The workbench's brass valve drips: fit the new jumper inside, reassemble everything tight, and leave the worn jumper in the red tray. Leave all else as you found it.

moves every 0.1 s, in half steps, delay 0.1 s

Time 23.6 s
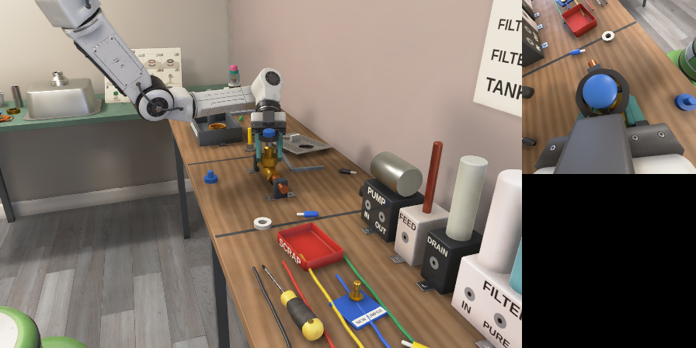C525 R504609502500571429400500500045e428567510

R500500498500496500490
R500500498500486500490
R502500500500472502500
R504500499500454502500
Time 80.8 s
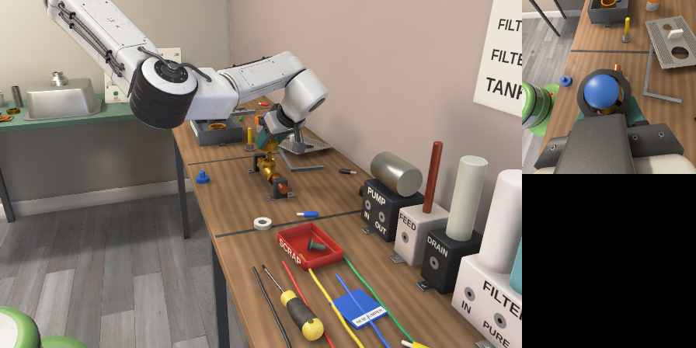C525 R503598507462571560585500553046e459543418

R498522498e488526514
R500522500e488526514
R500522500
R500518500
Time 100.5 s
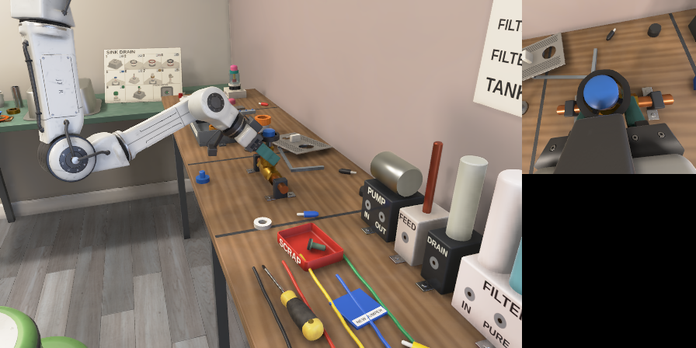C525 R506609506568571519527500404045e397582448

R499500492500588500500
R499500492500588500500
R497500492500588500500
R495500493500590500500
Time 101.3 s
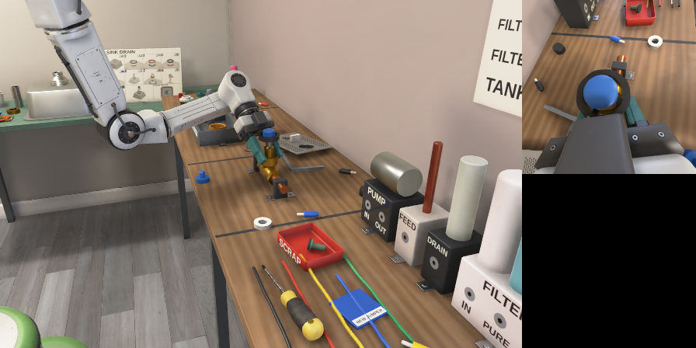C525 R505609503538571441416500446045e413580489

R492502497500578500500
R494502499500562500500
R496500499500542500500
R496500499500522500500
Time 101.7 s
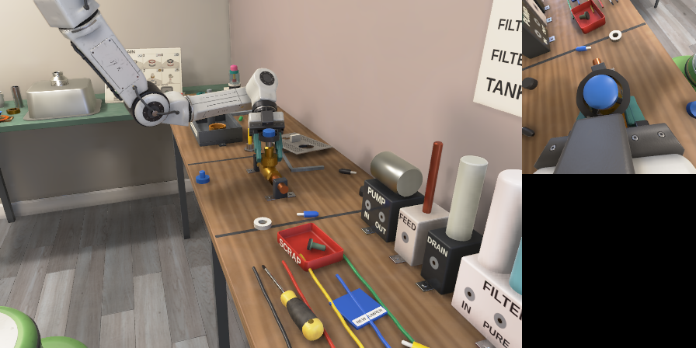C525 R504609502505571429400500493045e426570507

R498500500500510500500
hold
hold
R498500500500500500512
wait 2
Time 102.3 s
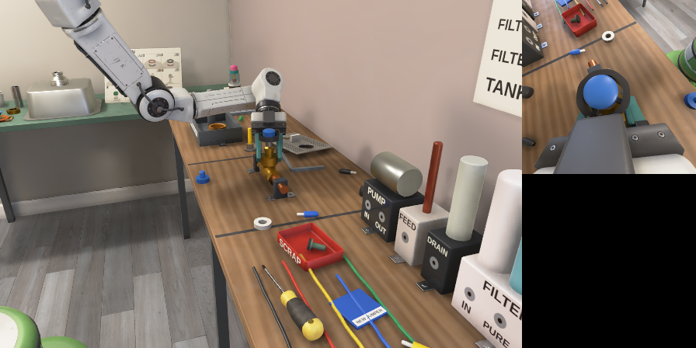C525 R504609502500571429400500500045e429568509

hold
R500500500
hold
R500500500500498500500
R502498500500490500500
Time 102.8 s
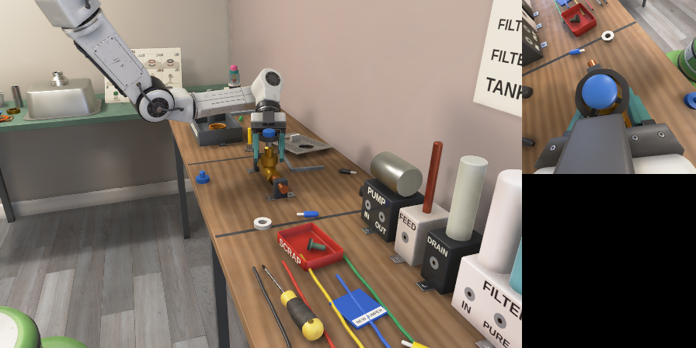C525 R504609502500571429400500500057e429568509

R502498500500478500500
R502500500500460500500
R504500499500440500500
R506500501500426500500
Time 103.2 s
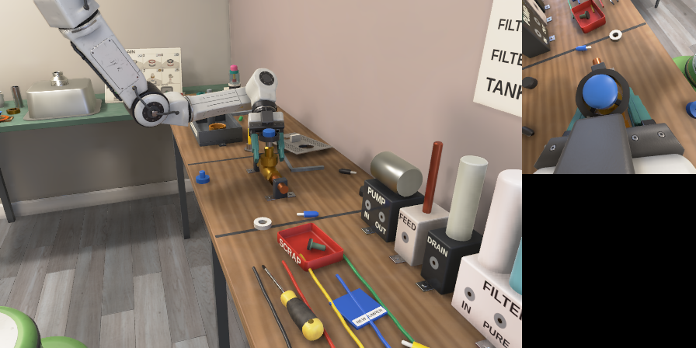C525 R504609502507571430401500489057e424571505

R506500503500416500500
R506500503500414500500
R507498505500412500500
R505498505500412500500
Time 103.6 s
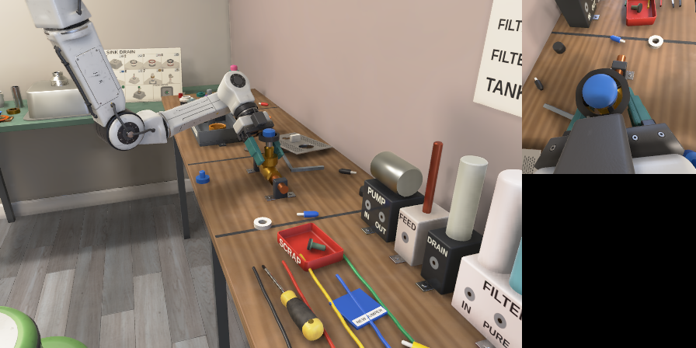C525 R506609503547571448426500433057e411581486

R503500508500412500500
R503500506500414500500
R503500508500412500500e466496398
R501500508500412500500
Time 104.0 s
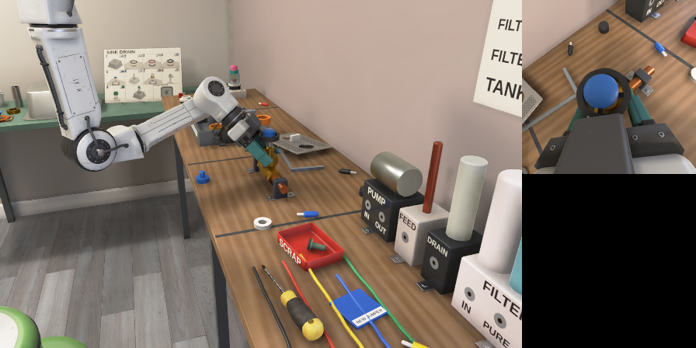C525 R506609504569571486481500402057e401584463

R499500506500412500500
R497500504500412500500
R497500504500412500500e514488442
R497500506500414500500
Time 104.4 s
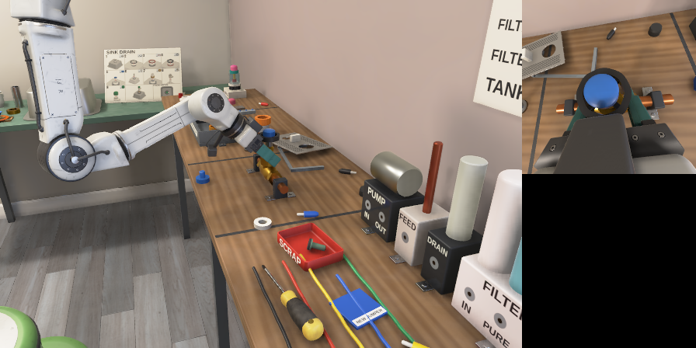C525 R506609506563571530543499410057e397582447

R495500507500416500500e548490469
R493500505502420502500
R490502503502422502500e575482470
R490502503500424502500e594468447
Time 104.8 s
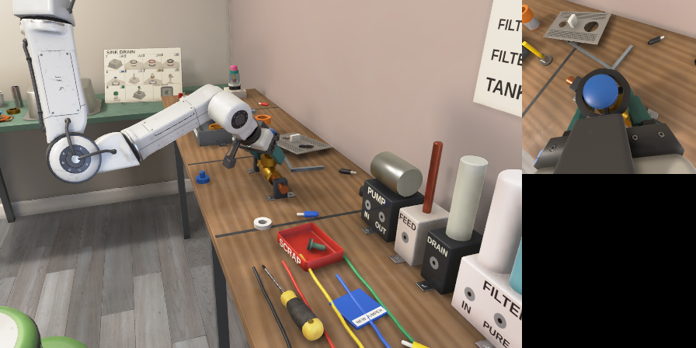C525 R505609507540571558583499444057e406580440

R492500501500422500500e614448432
R494498501500420500500e627434439
R494498499500416500500
R494498499502416500500
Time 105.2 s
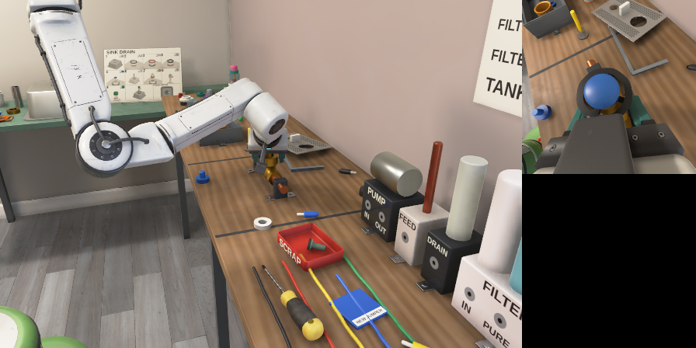C525 R504609507497571570600500505057e428570428

R494496499502422500500
R494496499500436500500
R496498499500456500500
R496500499500474500460
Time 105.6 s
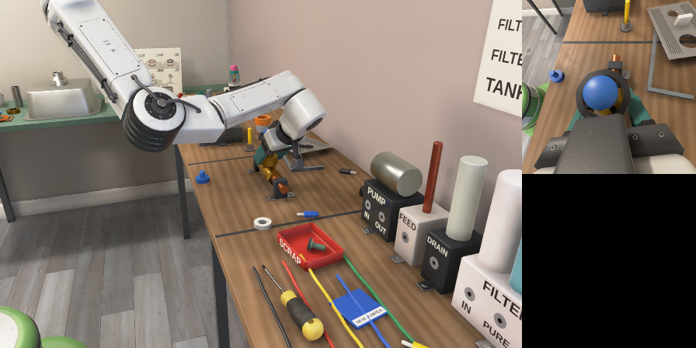C525 R503609507463571560585500552057e453555428

R498500498500488500460
R500500498500496500460
hold
R500500500500502500460
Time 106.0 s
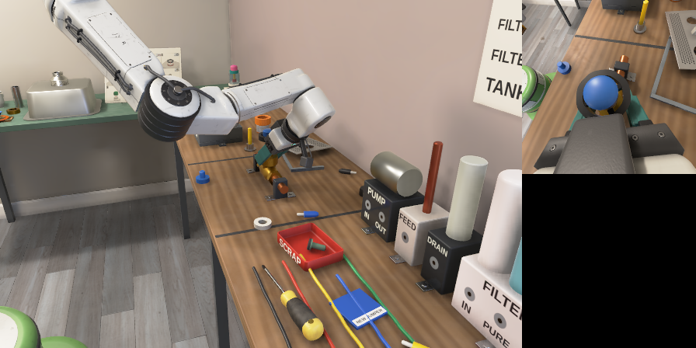C525 R502609507454571553575500566052e458553430

R500500500500502500490
R500500500500504500490
R500500502500512500490
R502500502500526500500
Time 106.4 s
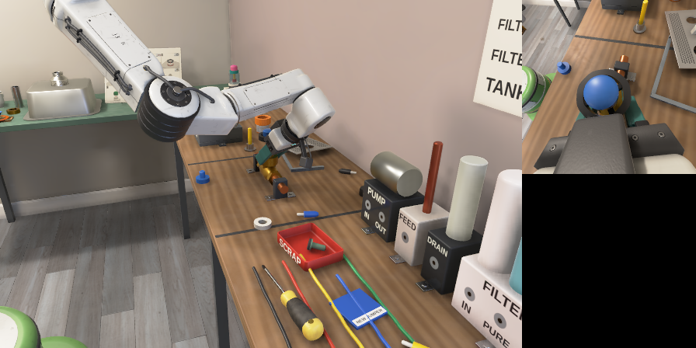C525 R502609507454571554576500565045e457553430

R502502502500546500500e433544479
R504502501500566500500
R504502501500578500500
R506502501500584500500
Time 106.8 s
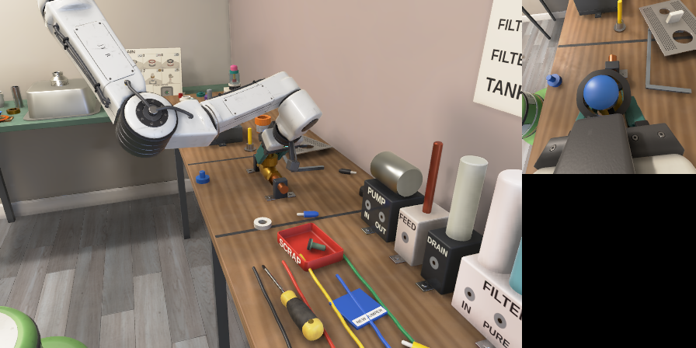C525 R503609507473571565592500539045e445561426

R506504499500588500500
R508502497500588500500e371560543
R508502497500588500500e393538530
R505502495500588500500e406528535
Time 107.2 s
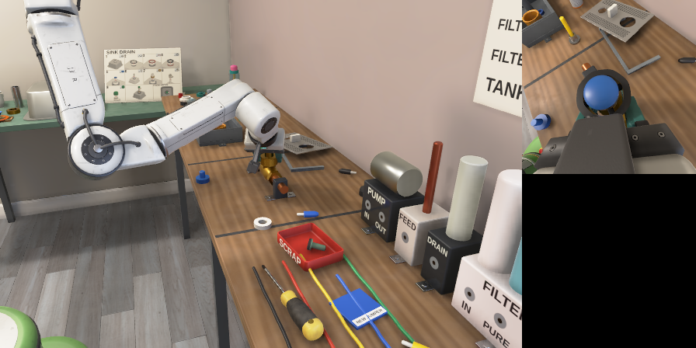C525 R505609507516571569597500477045e418575431

R505502493500588500500
R505502493500586500500
R503502494500586500500e457516554
R503502492500588500500
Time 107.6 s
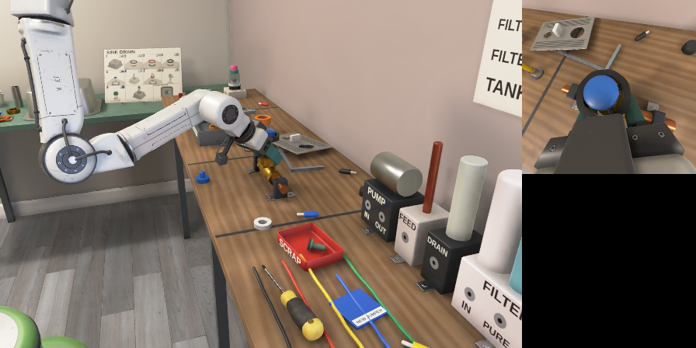C525 R506609507554571546565500424045e400581441

R501500492500588500500
R501500492500588500500
R499500492500588500500
R497500492500588500500
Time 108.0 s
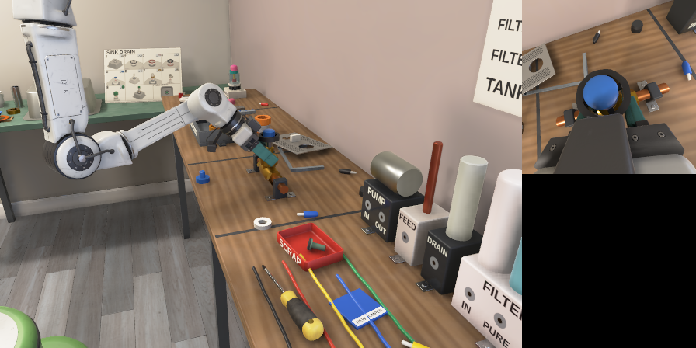C525 R507609505570571510515500401045e398583455

R497500492500588500500
R495500493500588500500
R495500493500588500500
R493500493500588500500
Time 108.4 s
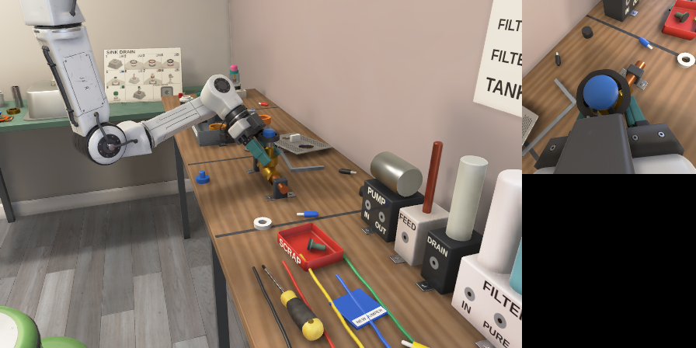C525 R506609504562571466453500412045e406583477

R491500495500588500500e557460611
R491500495500584500500
R492500497500578500500
R492500499500566500500
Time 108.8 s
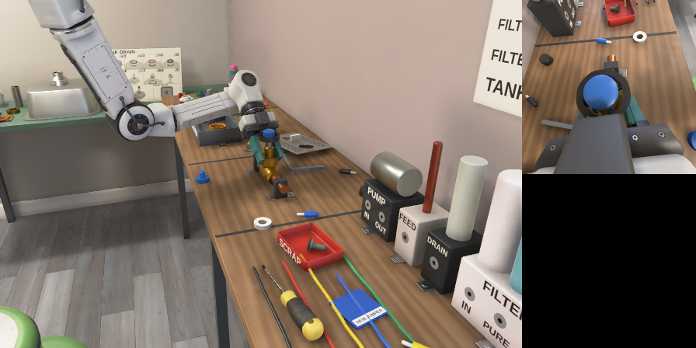C525 R505609502525571434407499464045e419575499

R494500499500546500500
R496500501500526500500
hold
hold
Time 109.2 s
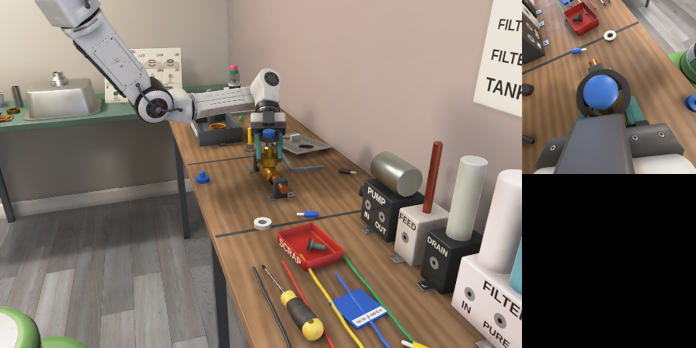C525 R504609502500571429400499499045e429568509

R498500500500500498512
hold
hold
hold
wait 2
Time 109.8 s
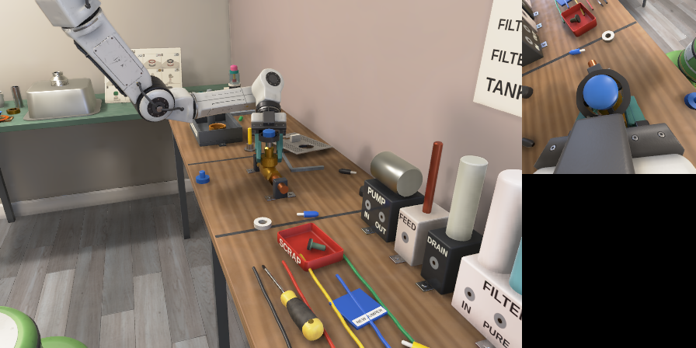C525 R504609502500571429400499500050e429567509

hold
R502500500500492500500
R502500500500482500500
R502500500500462500500
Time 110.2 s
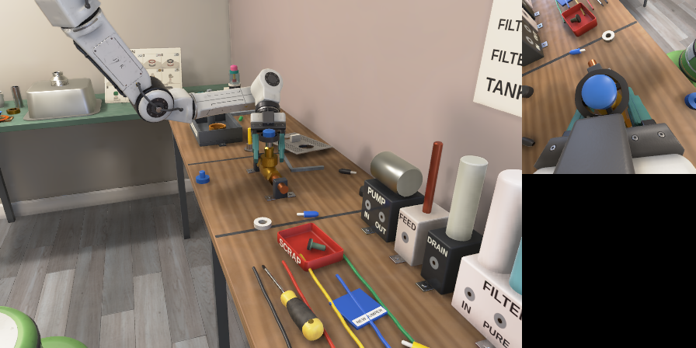C525 R504609502500571429400500500057e428568508

R504500499500444500500
R506500501500428500500
R508498503500418500500
R506498503500414500500
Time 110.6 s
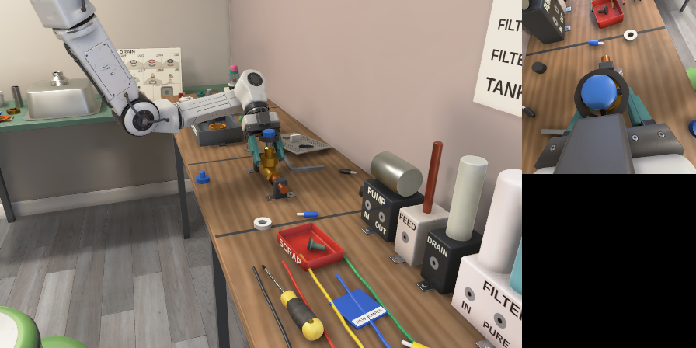C525 R505609502522571433405500469057e418576498

R505500505500412500500
R505500505500412500500
R505500507500412500500
R503500508500412500500
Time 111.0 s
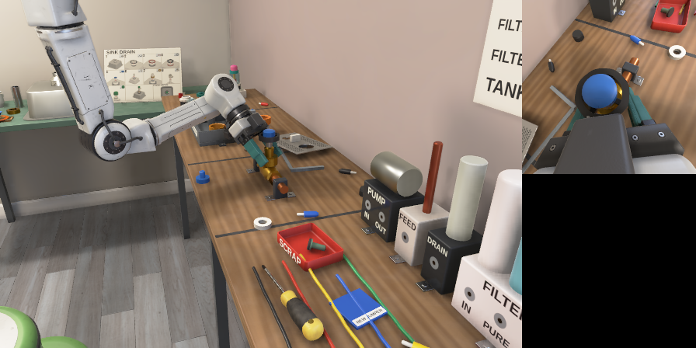C525 R506609503560571464448500414057e406583475

R501500508500412500500
R501498506500414500500e473492405
R501500506500414500500
R499500506500412500500
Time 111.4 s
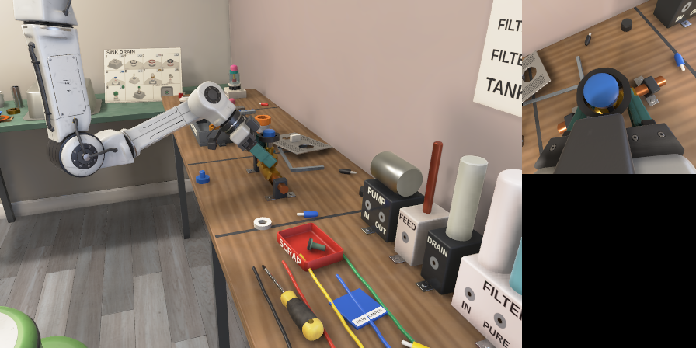C525 R506609505570571507509500400057e398583454

R497502504500412500500e512488442
R497500504500412500500
R495500505500412500500e550488463
R493500505500414502500
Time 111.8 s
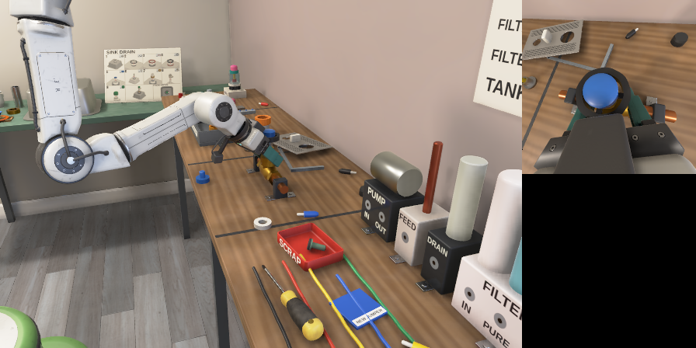C525 R506609506556571542560500420057e400581442

R491502505500418502500e580480461
R491502505500420500500e599464440
R492500501500420500500e618444430
R492498499500416502500e630430442
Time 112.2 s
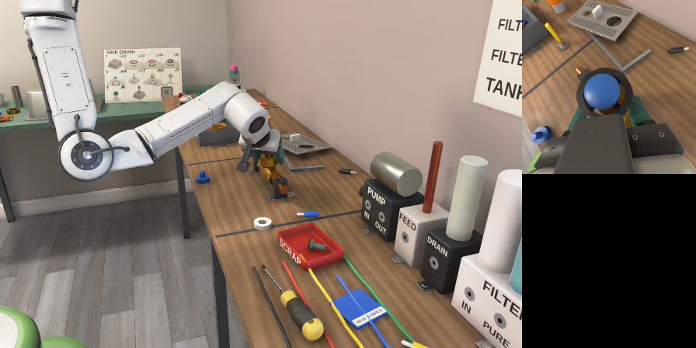C525 R504609507522571567595500469057e416576433

R492498497500414502500e637424466
R494500497502416500500e630426493
R494500499502422500500
R494498499500438500500
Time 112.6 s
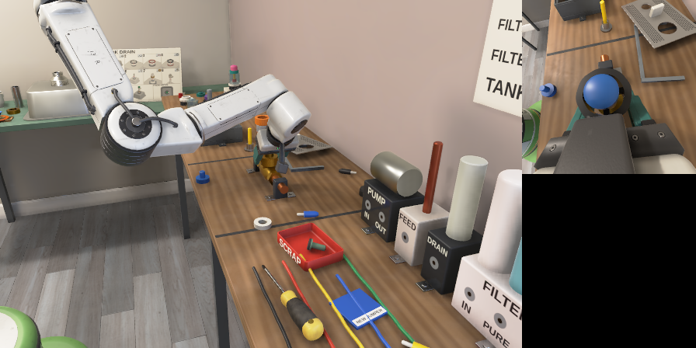C525 R503609507475571566593500536057e444561425

R496498499500458500500
R498498498500476500460
R498500498500490500460
R500500498500498500460
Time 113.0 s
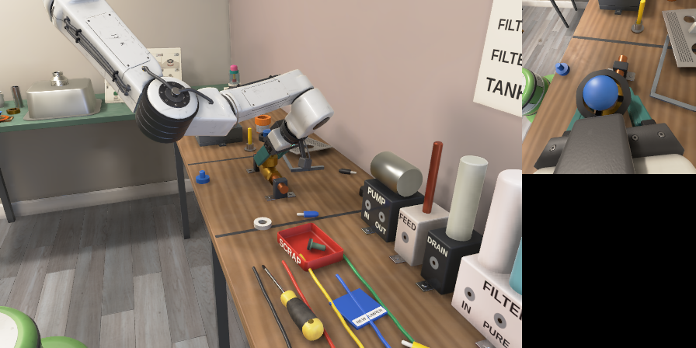C525 R502609507454571554576500565057e457553430

hold
R500500500500500500460
R498500500500500500460
R500500502500500500490
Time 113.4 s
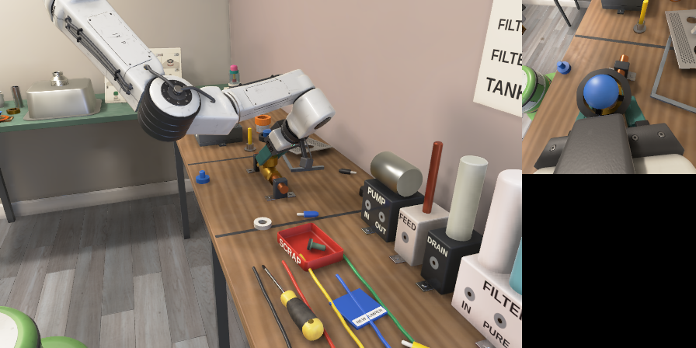C525 R502609507454571553575500566046e458552430

R500500500500500500490
R500500502500504500490
R500500502500512500500
R500500502500526500500
R502502502500546500500
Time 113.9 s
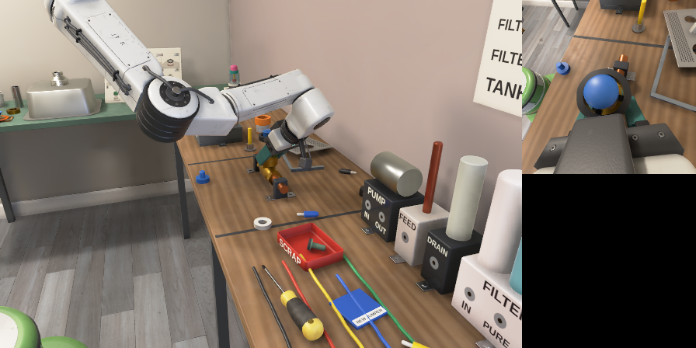C525 R502609507455571555577500563046e457553429

R504502503500562500500
R504502501500574500500e387566487
R506502501500582500500
R506504501500584500500
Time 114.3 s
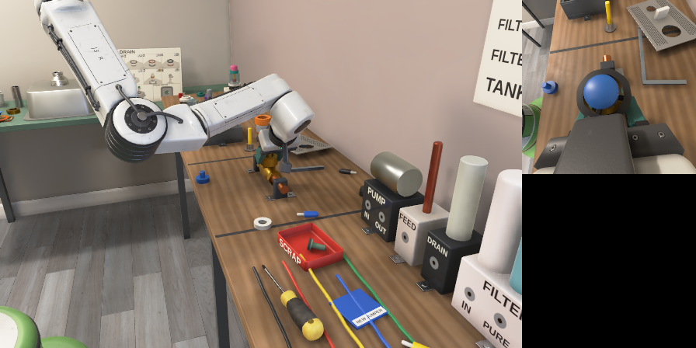C525 R503609507481571568596500527046e440563424

R506502499500584500500
R506502499500582500500e387550547
R506502497500580500500e403536547
R505502495500582500500
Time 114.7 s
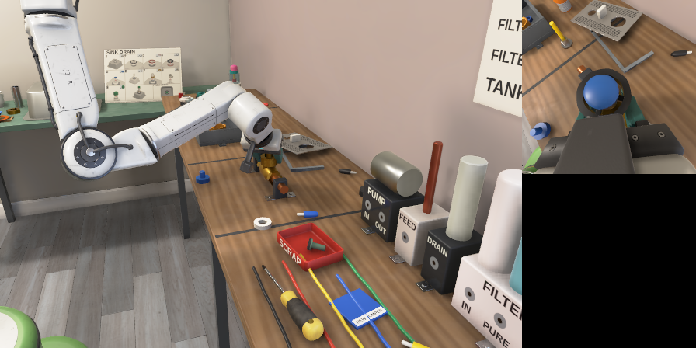C525 R505609507519571568597500474046e414576432

R505502495500584500500e430520550
R505502493500584500500
R503502494500582500500
R503500494500584500500
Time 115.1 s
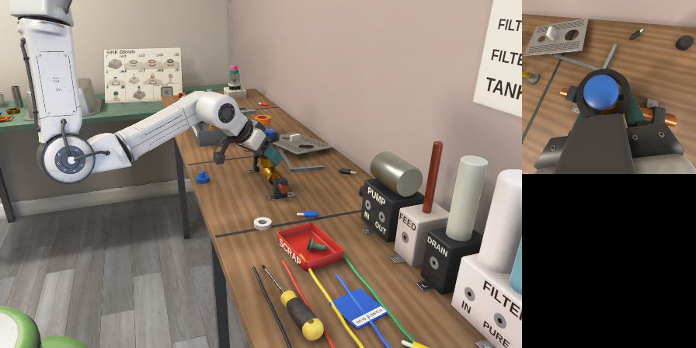C525 R506609506557571541559500419046e399581443

R501500494500584500500
R501500492500584500500
R499500492500584500500
R499500492502584500500
